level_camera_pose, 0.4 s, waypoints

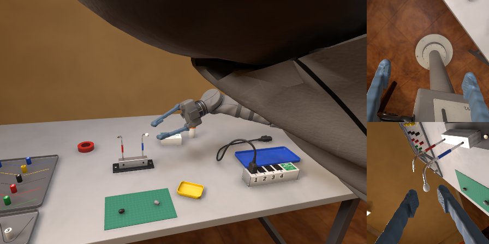R -70 372 761, -81 28 -52, 40 91 -14, 34. L 157 96 336, 0 100 0, 59 0 81, 124. Camera 530, 2 40 91, 100 -4 0
R482593440419528448540591486034 L539524334500600500559500581124

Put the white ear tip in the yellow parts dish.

R481593439419527448540591486034
